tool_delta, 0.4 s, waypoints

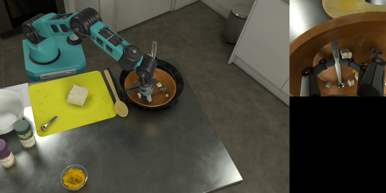R 88 1032 821, 6 99 11, -47 -7 88, 7, tips 0 -13 107, 19 79 114, 0 9 109, -19 76 116. Camera 2001, 7 78 62, 100 -9 0

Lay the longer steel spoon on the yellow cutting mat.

R500500498500500500493t500501499i500497502m500497498r500499501
